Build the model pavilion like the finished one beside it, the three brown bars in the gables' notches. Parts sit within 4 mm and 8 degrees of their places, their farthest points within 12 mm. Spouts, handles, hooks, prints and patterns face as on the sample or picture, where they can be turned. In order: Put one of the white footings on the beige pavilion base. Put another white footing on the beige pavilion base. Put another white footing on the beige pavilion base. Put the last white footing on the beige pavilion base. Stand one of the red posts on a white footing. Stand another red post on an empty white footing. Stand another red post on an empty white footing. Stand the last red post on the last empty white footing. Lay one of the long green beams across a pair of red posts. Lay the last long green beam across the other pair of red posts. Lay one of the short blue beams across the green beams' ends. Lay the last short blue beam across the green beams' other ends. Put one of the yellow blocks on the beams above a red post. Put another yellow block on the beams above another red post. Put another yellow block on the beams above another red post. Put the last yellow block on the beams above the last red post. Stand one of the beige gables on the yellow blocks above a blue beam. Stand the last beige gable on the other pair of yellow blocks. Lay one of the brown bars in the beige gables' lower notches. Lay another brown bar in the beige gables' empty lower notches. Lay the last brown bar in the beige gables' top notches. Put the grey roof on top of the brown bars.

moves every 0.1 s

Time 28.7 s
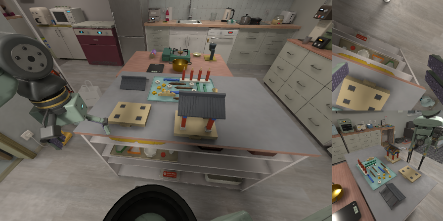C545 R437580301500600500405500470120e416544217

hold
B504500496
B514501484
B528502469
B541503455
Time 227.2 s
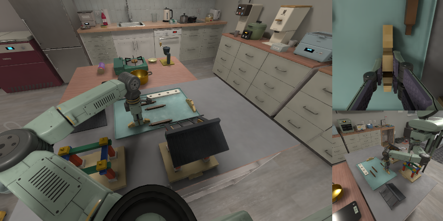C545 R461626358499600500535500406014e412568283

R499488500
R498476499
R494466494500498500500
R488461489500496500500
R481460482500491500500
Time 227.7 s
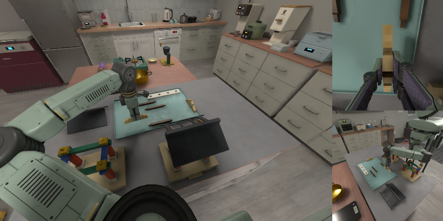C545 R459615356499600500537500407014e411562279

R476462476499486500500
R475466473499483500500
R476473473499481500500
R477479475499481500500
R478482476500481500500
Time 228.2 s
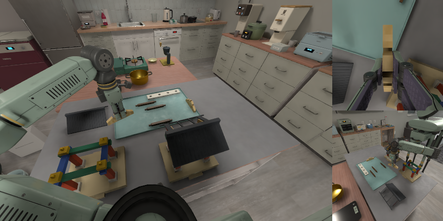C545 R445596342500600500564500423014e409553262

R480484476500481500500
R481486476499481500500
R482487477499482500500
R483488477500482500500
R483489476500482500500
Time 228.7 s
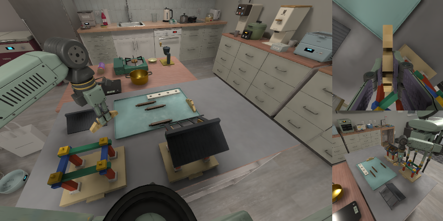C545 R436589330500600500585500447014e409548245

R483490476499481500500
R485491477499482500500
R484492475500481500500
R484492474500481500500
R485492474499482500500
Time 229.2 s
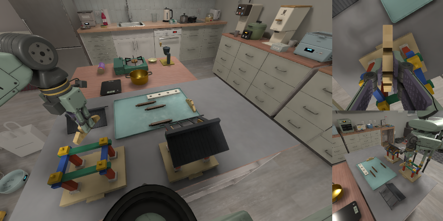C545 R426583315500600500599500484014e412545229

R485492473499482500500
R484493471500481500500
R484493468500481500500
R484495466499482500500
R485498466499485500500
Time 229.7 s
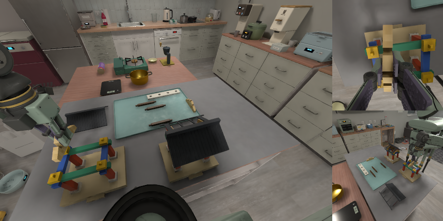C545 R417579299500600500598500519014e418544213

R487502468500489500500
R491508478500494500500
R494513488
R498510496
hold
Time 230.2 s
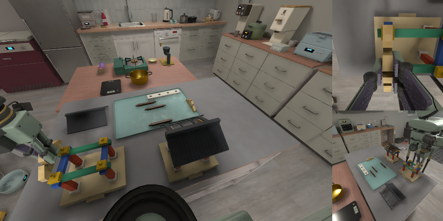C545 R413583289500600499596500529014e421548203

hold
hold
R500500500
R500502500
R499504500500499500500
R499505500
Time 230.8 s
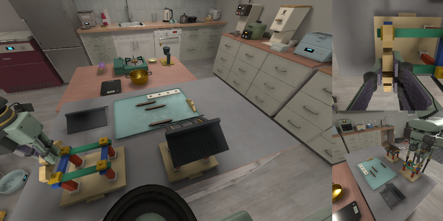C545 R413584289500600499595500530014e421548203

R500505500
R500505500
R500505500
R500506500
R500505500
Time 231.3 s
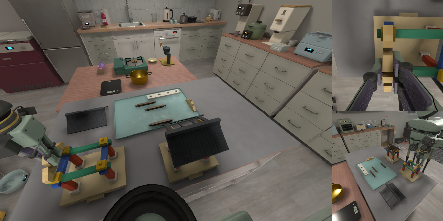C545 R413587289500600499595500530014e421549202

R500505500500501500500
R500506500
R500506500
R500506500
R500507499
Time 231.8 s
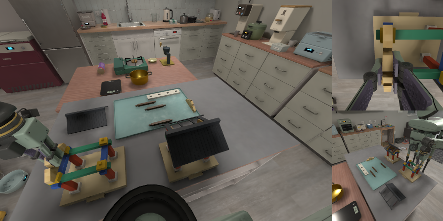C545 R413589289500600499596500529014e420550202

R500510499500501500500
R500512500
R500500500500500500500
hold
hold
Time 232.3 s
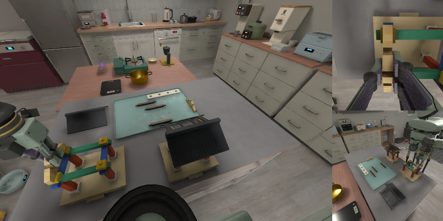C545 R413589289500600500596500529014e421550202

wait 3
R500503500
R500505500
hold
hold
R500503500499500500510
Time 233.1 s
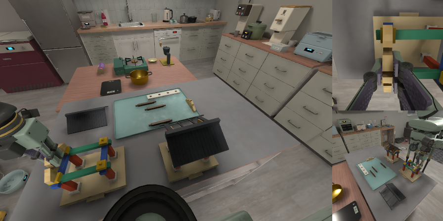C545 R413589289500600500596500529014e421550202

R500500500499500500512
hold
hold
hold
R500498500
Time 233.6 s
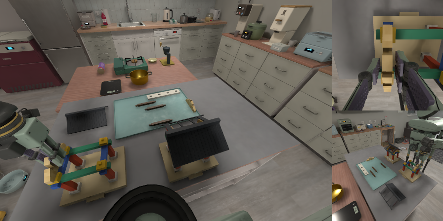C545 R413589289500600499596501529026e421550202

R500489500
R500478500
R502467502
R505462505
R517467515e494488521
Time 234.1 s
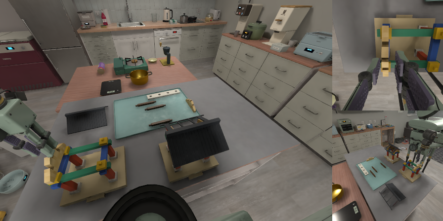C545 R415574290500600499596501529026e422543205

R530477525500500500505e487495530
R538489532e484498537
R541498535e486496539
R541503535e488496541
R540505535e489499544
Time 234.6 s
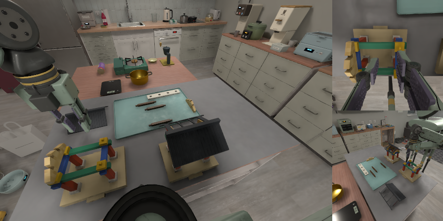C545 R436570308499600499596501529031e415541224

R541507536e491499546
R541509535e495498547
R541510534e497499548
R540510534e501497547
R540510535
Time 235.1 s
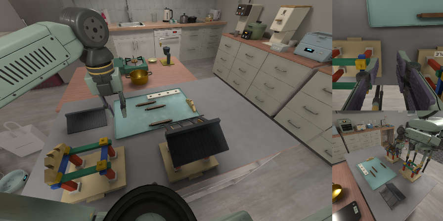C545 R458575327499600498596501529031e413539251

R539511534501500499500
R540511535e510500549
R539512534e510509553
R540513535e514505550
R539513534e519502546
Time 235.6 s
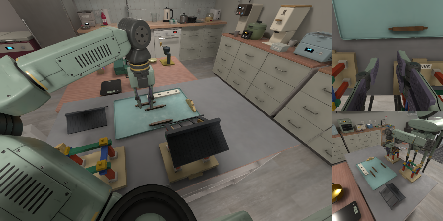C545 R480581346500600499596501529031e420538278

R539513534e520512550
R539514534e522514548
R539514534e526508543
R539514534
R539514534
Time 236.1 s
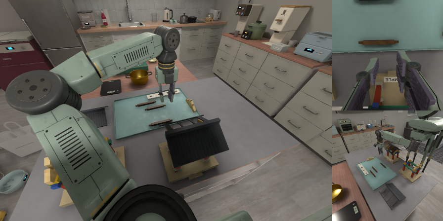C545 R501589364500600498596501529031e434542303

R538515534
R539515535501499499500
R538515534
R537516533501500500500
R538517534
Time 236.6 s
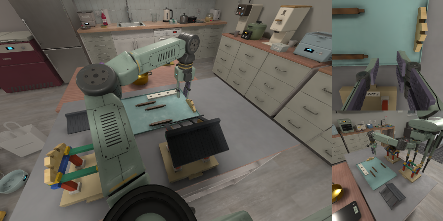C545 R523597382500600498596501530031e454546321

R536518533
R533518531
R528518526
R522518521
R512519514
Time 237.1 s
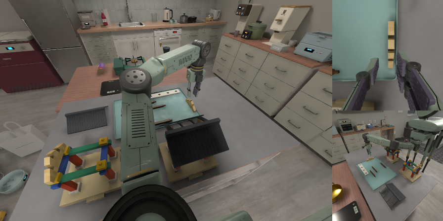C545 R539607396500600498596501530031e475553331

R505517507
R501510503
hold
hold
hold
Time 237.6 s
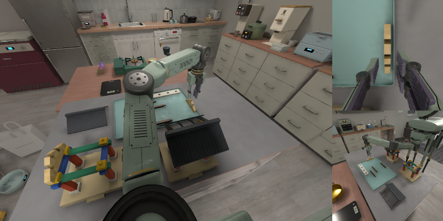C545 R540610397500600499596500530031e477556332

hold
R500510500
R500520500
R499527501
R499529500
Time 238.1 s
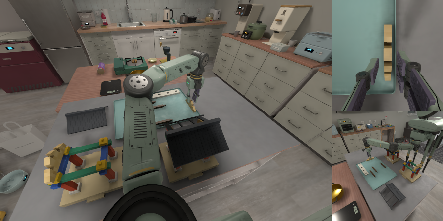C545 R539619397500600499596500530031e476559333

R500524500
R500517500500500500477
R500509500
R500505500
hold
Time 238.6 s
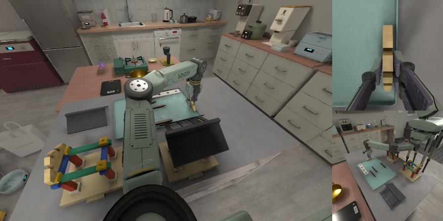C545 R539626397500600499596500530014e475563334

hold
hold
hold
hold
R500489499
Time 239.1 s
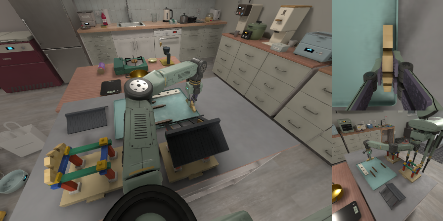C545 R539626397500600499596500530014e475563334

R498477498
R490468494
R481466488
R471469481499500500500
R464473475
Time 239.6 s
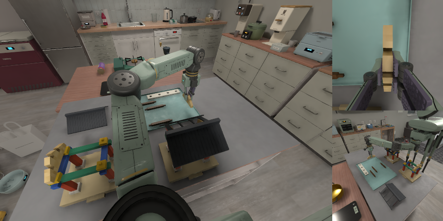C545 R530609390500600499596500529014e467555329

R460476472
R460479471
R460482469e459491473
R459482468
R459483467
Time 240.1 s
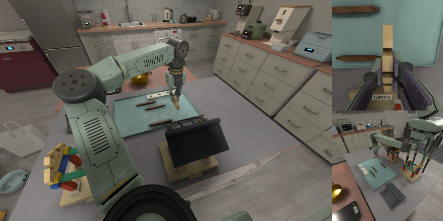C545 R510599376500600500596500529014e444547315

R460484466
R461485465
R461485464
R463486464
R463487463
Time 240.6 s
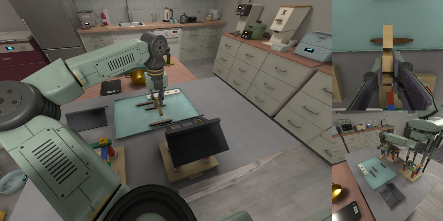C545 R487590354500600499596500530014e426543294

R464488462e473503458
R464488461
R465488461
R465488459499501500500
R467489459
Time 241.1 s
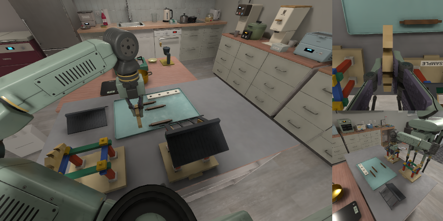C545 R468584333500600499596500529014e413545269

R467489458
R468490458e493503446
R469491456e498499440
R471492457e504495439
R472494459e507497441
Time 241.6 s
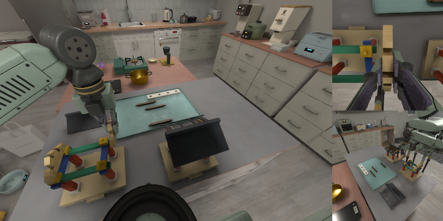C545 R451579310500600499596500529014e410546238

R476499464e509500449
R481503470e512498456
R488509481e508501470
R493513490e503506484
R497510497
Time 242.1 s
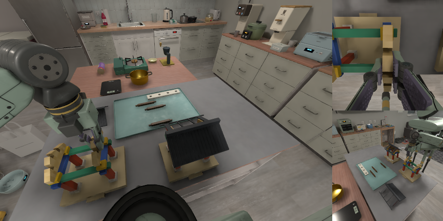C545 R444582299500600499596500529014e414547218

hold
hold
hold
R500502500
R500504499
R500505499
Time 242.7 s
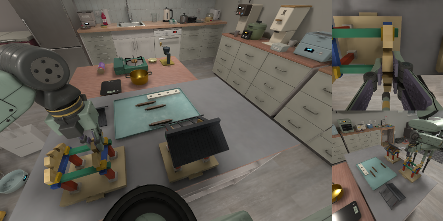C545 R444584298500600498596500529014e414548218

R500505500
R500505501
R500505500
R500505500
R500505500
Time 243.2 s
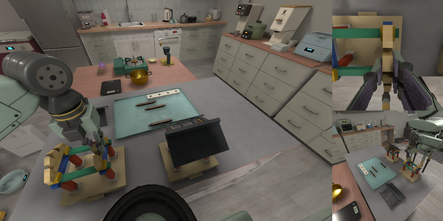C545 R444586298500600499596500529014e414549217

R500506500
R500506499
R500506499
R500507499
R500507500
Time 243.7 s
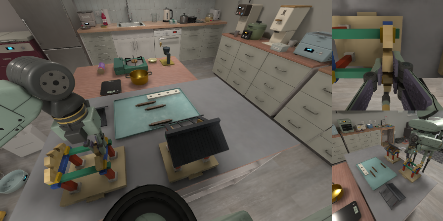C545 R444589298500600499596500529014e413551217

R500509500
R500501501500500500500
R500500500
hold
hold
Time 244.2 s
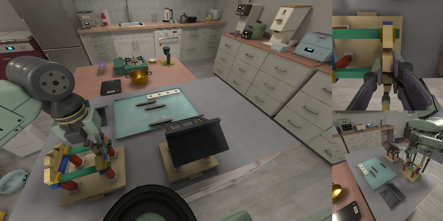C545 R444589298500600500596500529014e413550216

hold
hold
R500501500499500499500
R500503500
R500505500
hold
R500505500
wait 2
R500503500499500500510
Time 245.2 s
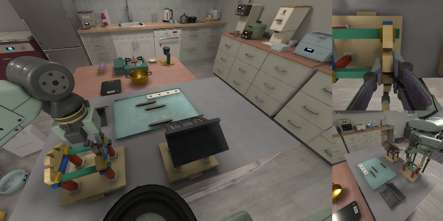C545 R444589298501600499596500529013e413551217

R500500500499500500512
hold
hold
hold
R500498500
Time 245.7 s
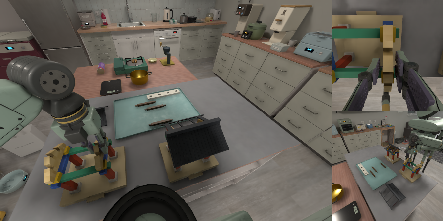C545 R444589298501600498596500529026e413550217

R500489500
R500477500
R502467501
R504462505500502500500
R513473516500508500500
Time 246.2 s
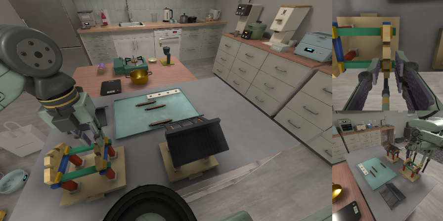C545 R445577298500600499596500529026e415544220

R521486527500513500497e493491541
R524499530500517500500e490499546
R522507528500518500500
R521511525500518500500
R519512524501518500500
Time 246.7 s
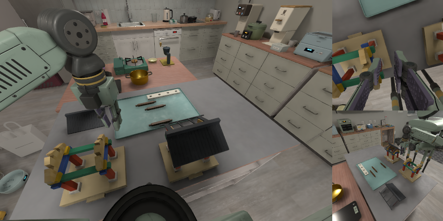C545 R457574313500600498600500498023e412542241

R518512523501519500500
R517512522501518500500
R518513522500518499500
R518513521500518500500
R517513521501518500500
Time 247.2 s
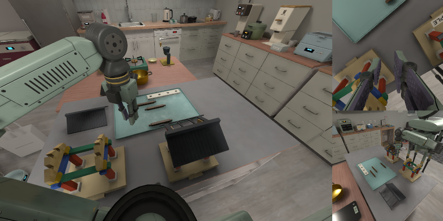C545 R466581325499600498593500464023e411545260

R516513521501519500500
R517514521501519500500
R517514521501518500500
R517515521500518499500
R517515521500518499500
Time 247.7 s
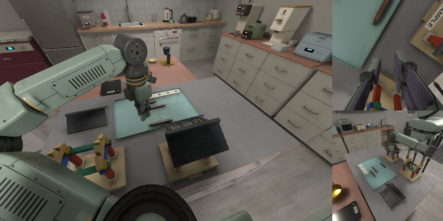C545 R475589337499600499575500434023e413550276

R518516522501518500500
R518517523501518500500
R519518524501518500500
R521521525501518500500
R522523527500518500500
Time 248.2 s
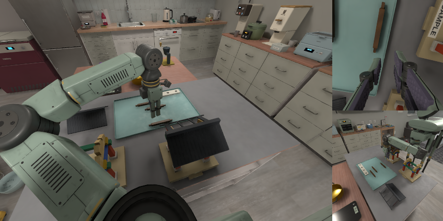C545 R486599350499600500548500412023e419556292

R521525527500516500500
R519526523501511500500
R515525518501507500500
R509522511
R504518505
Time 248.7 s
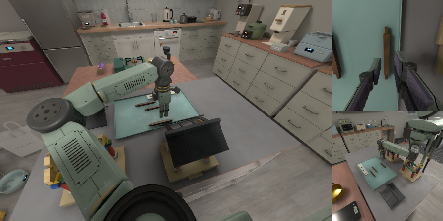C545 R495612361499600499531500405023e426563304

R500510501
R500503500
hold
hold
R500507500
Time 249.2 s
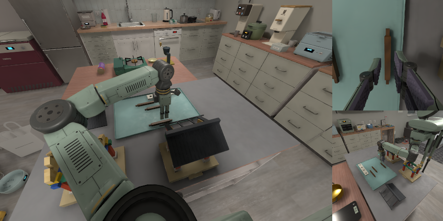C545 R495615361499600500531500405023e426564305

R500514500
R500519500500500499500
R500520500
R500517500
R500513500
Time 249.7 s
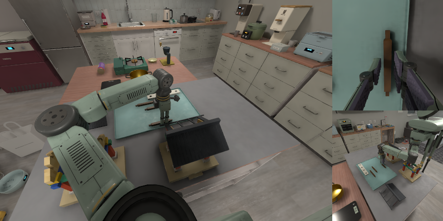C545 R495625361500600500531500405023e425569305

R499507500
R499503501
R499500502
R499500503
R499500504
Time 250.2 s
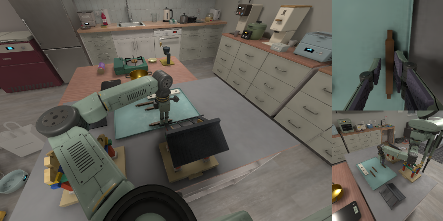C545 R495626362500600500531500405023e425570305

R499500504
R500503502
R500505501
R500507500
R500506500
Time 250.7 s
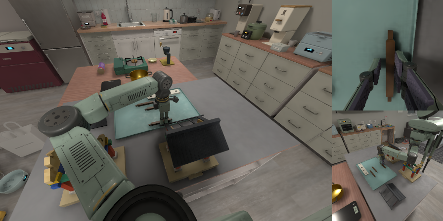C545 R494628363500600500531500405023e426570305

R500502500
hold
R500500500500500500485
hold
hold
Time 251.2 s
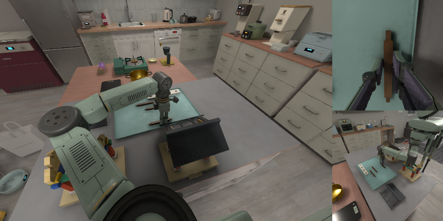C545 R494628363500600500531500405016e426571305

hold
hold
hold
hold
hold
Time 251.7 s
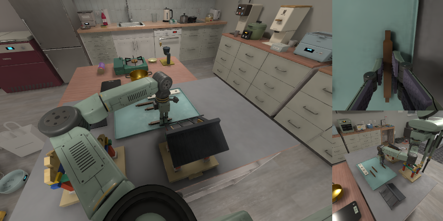C545 R494628363500600500531500405013e426571305

hold
hold
R500488499e500499500
R498475498e500490498
R493466492e496483492
R487461485e491482485
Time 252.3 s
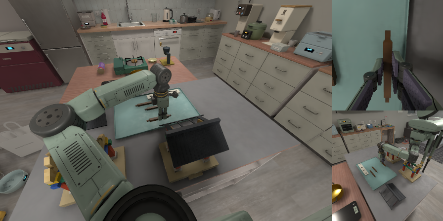C545 R493619362500600500531500405013e425567303

R482458477
R477461471e484472467
R474462468e484467460
R472463465499501500500e484475458
R472466464
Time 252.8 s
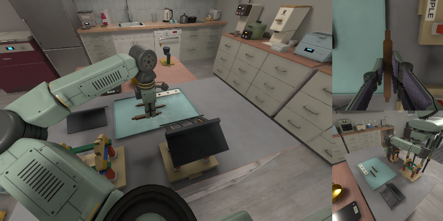C545 R481597346500600501531501405013e416553285

R471469464
R470470463e489485453
R469471462e493480447
R469472462e494488449
R468474460499501501500e497490446
